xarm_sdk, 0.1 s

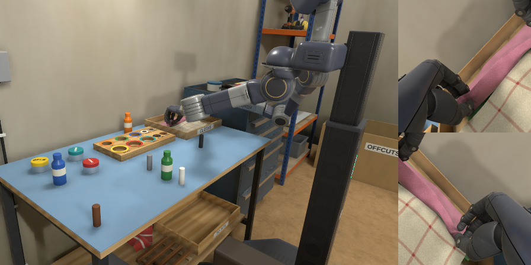R 687 -166 42, 46 0 -89, 86 24 44, 0, tips 17 38 122, 21 56 124, 4 46 126, -12 47 121, -28 88 110. L 700 7 41, 46 0 -89, -86 25 -44, 0, tips 16 -40 123, 21 -54 125, 4 -52 125, -12 -47 122, -27 -49 110. Base. Camera -237 1110 501, 53 -78 -33, -81 -58 7
right.set_servo_cartesian([687.1, -165.7, 41.9, 153.5, 6.3, 102.1])
right.set_gripper_position(0)
right.move_thumb(17.5, 37.6, 122.0)
right.move_index(20.8, 56.0, 123.7)
right.move_middle(4.0, 46.3, 125.5)
right.move_ring(-12.1, 47.0, 121.3)
right.move_little(-27.8, 88.3, 109.5)
left.set_servo_cartesian([699.5, 7.2, 40.6, -153.5, 6.2, -102.8])
left.set_gripper_position(0)
left.move_thumb(16.2, -39.5, 123.0)
left.move_index(20.5, -53.6, 125.3)
left.move_middle(4.2, -52.1, 125.0)
left.move_ring(-12.4, -47.0, 122.0)
left.move_little(-27.2, -49.1, 109.7)
base.move(0.0, 0.0, 0.0)

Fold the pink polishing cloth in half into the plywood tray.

right.set_servo_cartesian([687.2, -165.6, 41.9, 153.5, 6.3, 102.1])
right.move_thumb(16.5, 42.6, 121.0)
right.move_index(20.7, 55.0, 123.7)
right.move_middle(4.0, 44.3, 123.5)
right.move_ring(-13.1, 49.0, 122.3)
right.move_little(-27.7, 89.5, 109.4)
left.set_servo_cartesian([698.6, 7.7, 40.6, -153.5, 6.2, -102.8])
left.move_thumb(16.2, -50.5, 119.1)
left.move_index(20.5, -45.5, 122.3)
left.move_middle(4.2, -50.1, 123.0)
left.move_ring(-12.4, -49.0, 122.0)
left.move_little(-28.2, -51.1, 109.7)
base.move(0.1, 0.2, 0.0)
